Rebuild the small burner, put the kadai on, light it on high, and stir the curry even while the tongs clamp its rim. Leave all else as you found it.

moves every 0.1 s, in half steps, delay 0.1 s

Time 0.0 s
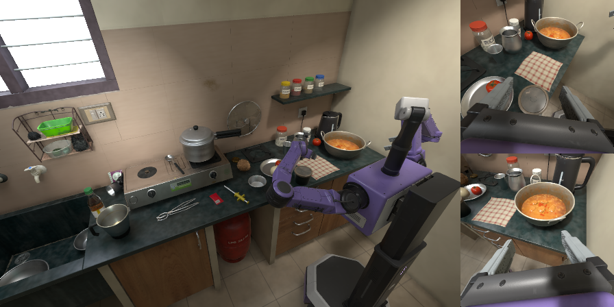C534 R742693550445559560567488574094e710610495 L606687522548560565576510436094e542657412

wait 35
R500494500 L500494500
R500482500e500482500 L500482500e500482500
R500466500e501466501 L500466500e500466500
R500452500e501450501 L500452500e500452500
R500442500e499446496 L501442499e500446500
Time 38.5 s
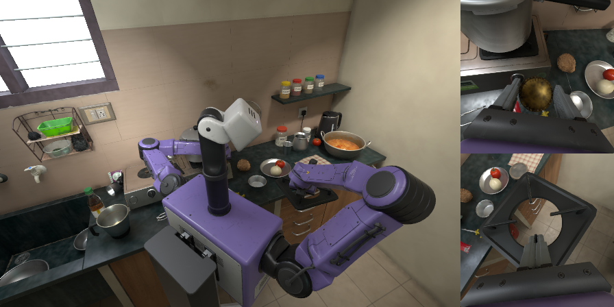C534 R570669424525584548589500454005e577580328 L479688515495577564600500508067e401632465

B500499514
B501499529
L496500501 B500499544
R492494500 B500499556
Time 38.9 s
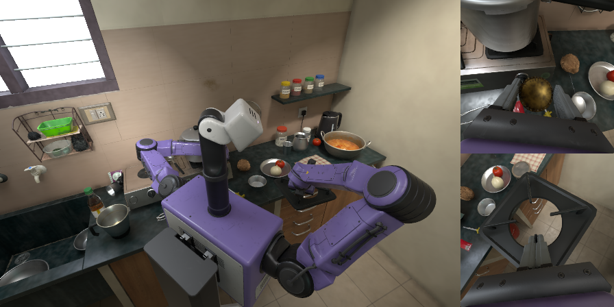C534 R569670426523584549590500456005e578580330 L475688514492577564599500511067e397632462

R492494500 L490498499 B499499565
B499499572
R500498500 B500499576
B500499578
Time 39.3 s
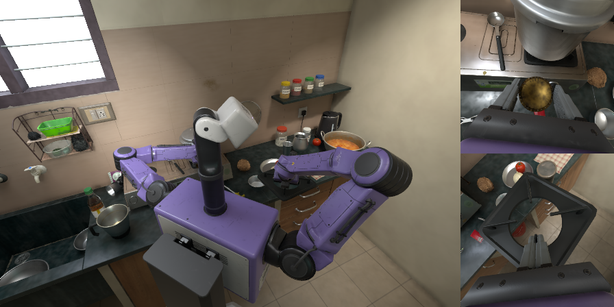C534 R553669441515584552596500473005e579580348 L445688511482577561596500529067e378632445

R500498500 B500499577
B500499574
B500499567
B500499559
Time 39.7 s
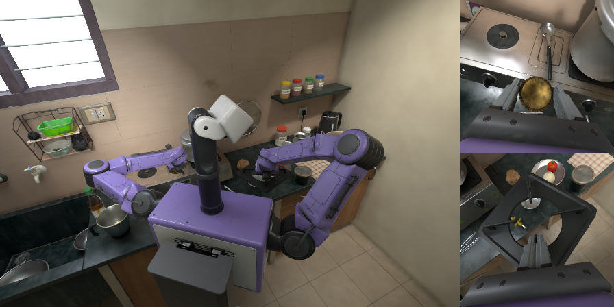C534 R531669455503584554600500495005e577580371 L411688499469577556587500549067e360632421

B501499547
R504498499 B501499534
R504498499 L504498501 B501499521
R504498499
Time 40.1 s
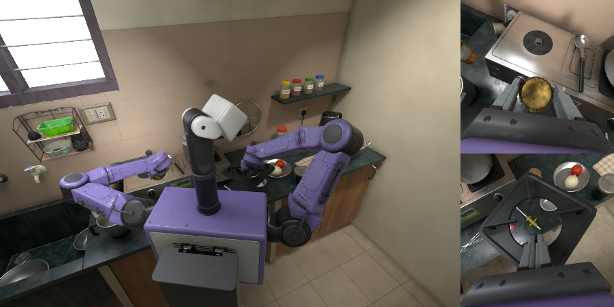C534 R516669461495584554600500509005e573580385 L390688488461577551579500561067e351632403

L504498501
hold
hold
hold
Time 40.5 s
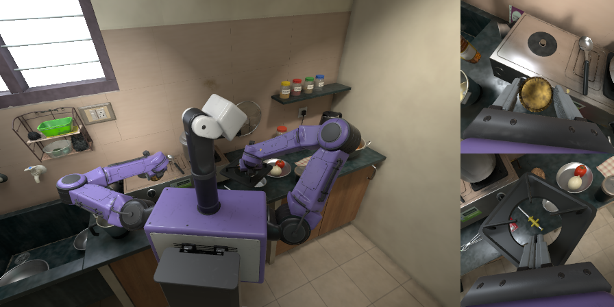C534 R515669462494584554599500511005e573580386 L389688487460577550578500562067e351632402

hold
L490498513 B500500500
L479498532
L460496565499500501500
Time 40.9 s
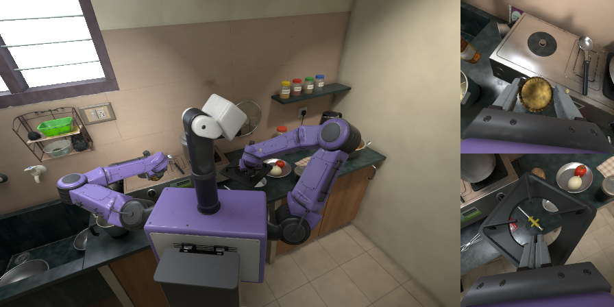C534 R515669462494584554599500511005e573580386 L388688488460577550578500562067e351632402

L444498589
L434498604501502501500
L431500604
L441498586
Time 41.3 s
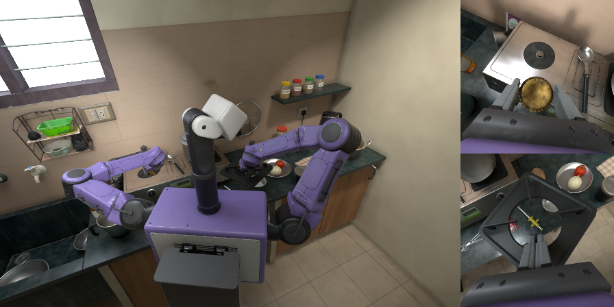C534 R515669462494584554599500511005e573580386 L380688501460577549578501562067e354629407

L457496559
L477496531501502499500
L490496513
L499498501501500499500
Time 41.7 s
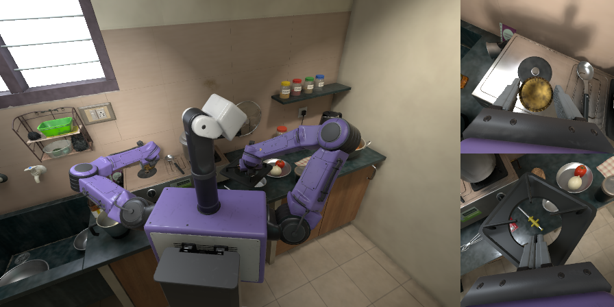C534 R515669462494584554599500511005e573580386 L371688514460577550579501562067e357628412

hold
hold
hold
hold
hold
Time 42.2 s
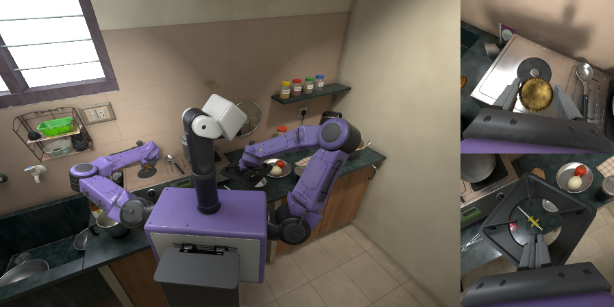C534 R515669462494584554599500511005e573580386 L371688514461577551579500562067e357628412

hold
L500496497
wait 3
L493506507
L483516517
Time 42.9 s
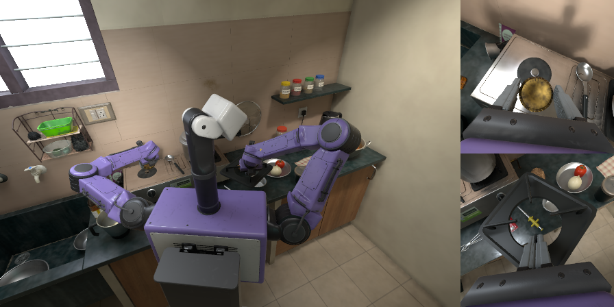C534 R515669462494584554599500511005e573580386 L371688514461577551579500562067e357628412

L469532534
L459546546
L450558555
L450560555501502501500
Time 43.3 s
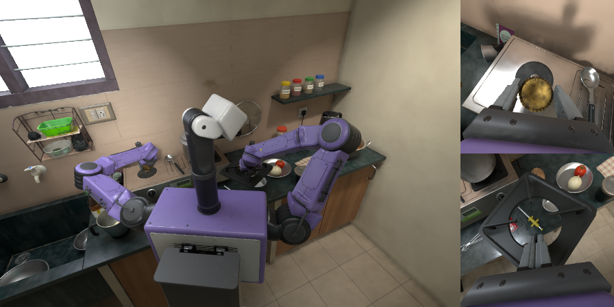C534 R515669462494584554599500511005e573580386 L365694520461577550579500562067e359629416

L459558544
L470554529
L483546514
L493536504
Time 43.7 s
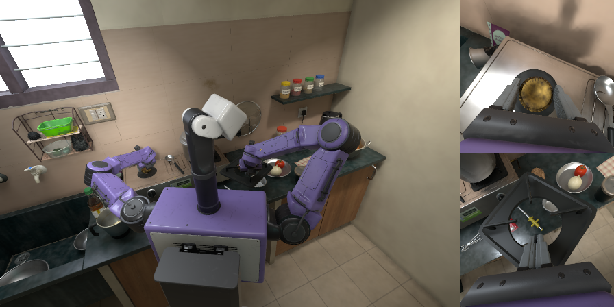C534 R515669462494584554599500511005e573580386 L358705528461577551579500561067e363632423

L499524499
L501514499
hold
hold
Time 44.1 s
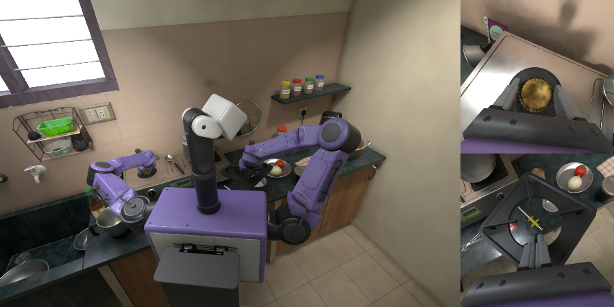C534 R515669462494584554599500511005e573580386 L357709528461576551579500561067e364634424

hold
L500500500500500500521
hold
hold
hold
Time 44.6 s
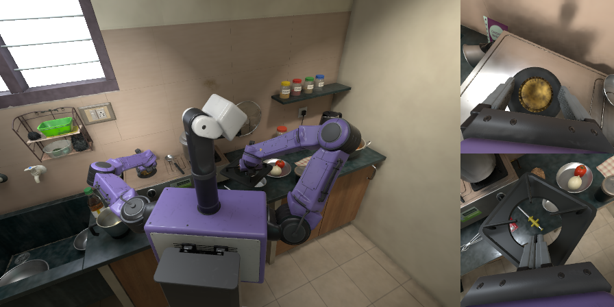C534 R515669462494584554599500511005e573580386 L358709528461576551579500561088e364635424

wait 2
L500496497
L501490496
L506476492
L510458485
L519436473
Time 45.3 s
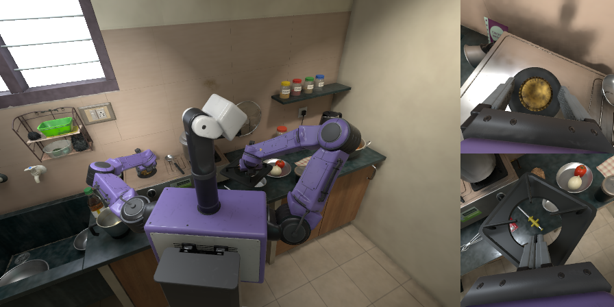C534 R515669462494584554599500511005e573580386 L358708528461576551579500561088e364634424

L527420459
L537408447
L546402432
L553398423
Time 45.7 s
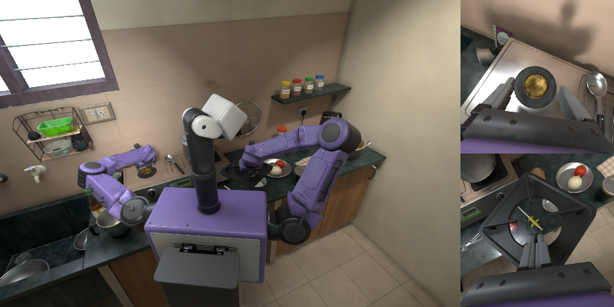C534 R515669462494584554599500511005e573580386 L362695522461576551579500561088e359629417

L557396416
L556398414
L554402416
L547416428
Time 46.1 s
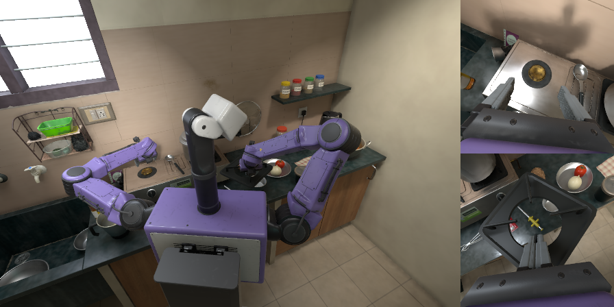C534 R515669462494584554599500511005e573580386 L372677508461576552579500561088e353627406

L536436445
L523460466
R500498500 L511480483
hold
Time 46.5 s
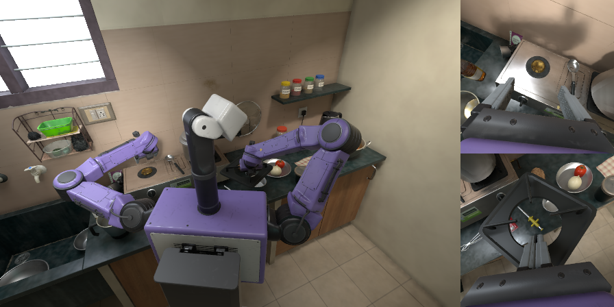C534 R515669462494584554599500511005e573580386 L379665497461576552579500561088e351627401

hold
hold
hold
B501500505
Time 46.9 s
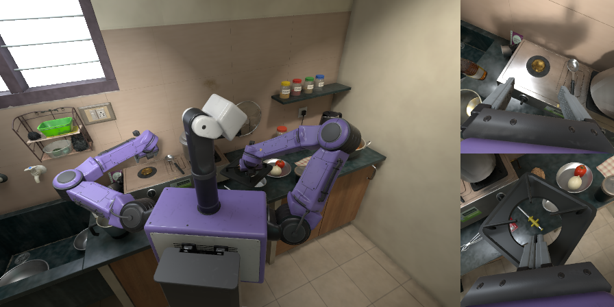C534 R515669462494584554599500511005e573580386 L379664497461576551579500561088e351627401

B503500515
B505500527
R496498501 L496502499 B507500538
B509500548
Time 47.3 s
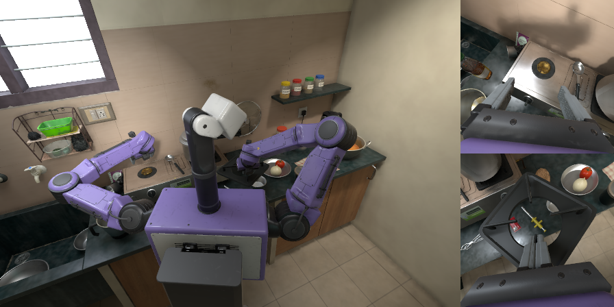C534 R510669465491584554599500516005e572580391 L373664493458576549576500565088e350627398

B511501558
L496500499500498500500 B513501566
B514501572
B515501577
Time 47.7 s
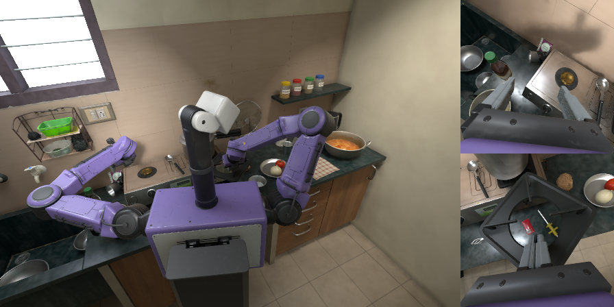C534 R490669473483584551595500532005e565580409 L350664478450576541564500577088e344627381

B516501581
L500500497 B517501584
B517501585
R499498499 L500500497 B517501585
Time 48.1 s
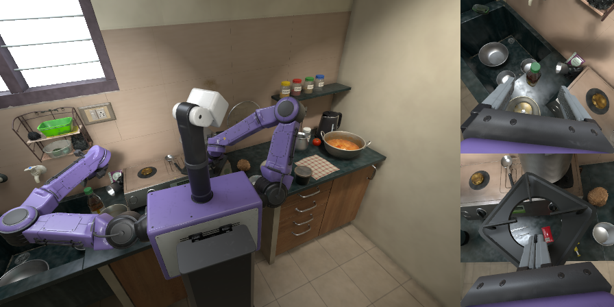C534 R462670480471584546585500553005e550580434 L324664452442576528544500590088e341627357

B516501583
B515501580
B514501574
L501498499 B513501567
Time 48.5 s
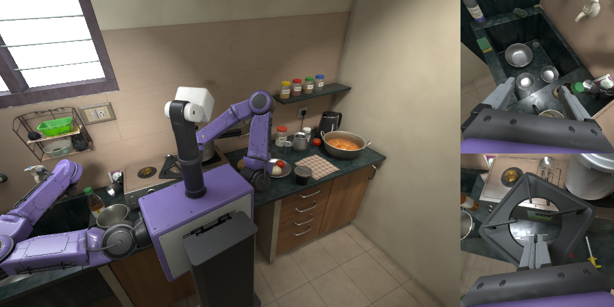C534 R432670479462584538571500571005e528580455 L305664420437576514522500597088e343627332

B512501558
R503496500 L501498501 B510501549
B508501538
L503498503 B505500528
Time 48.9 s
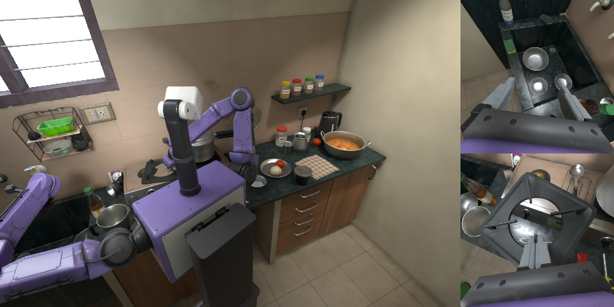C534 R413670475456584532558500581005e510580467 L296664397436576504507500600088e349627314

B503500516
R506496500 L503498503500502500500
hold
hold
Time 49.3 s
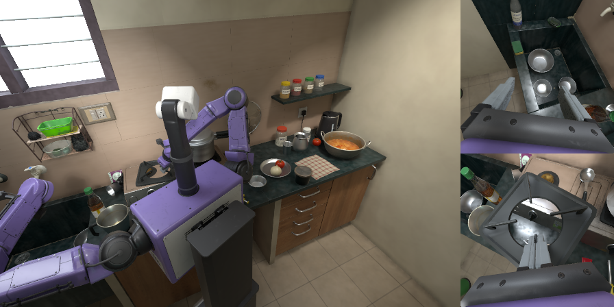C534 R408669473455584530555500584005e504580470 L295664390436577502503500600088e351627308

hold
L501500499
hold
R500498500
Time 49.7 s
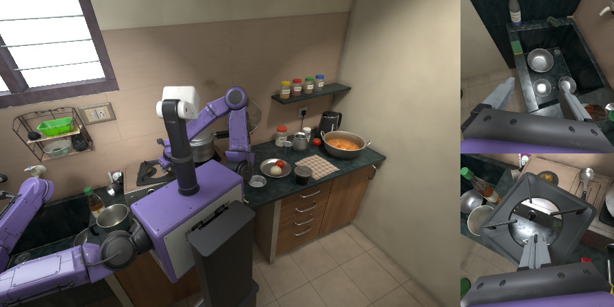C534 R408669473455584530555500584005e504580470 L295664391436577502503500600088e351627309

hold
hold
R494504511501498501500e497512517
R484510524e491524534
R467522549501494501500e478534544
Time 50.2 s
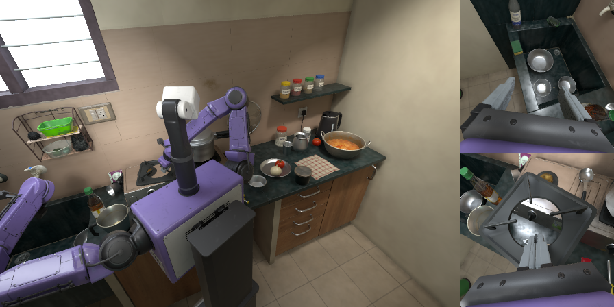C534 R408670474455584530555500584005e504580471 L295664391436576502503500600088e351627309

R454532570501492501500e466536542
R444540586501490501500e457540542
R439542591500490503500e452544542
R439544594500488503500
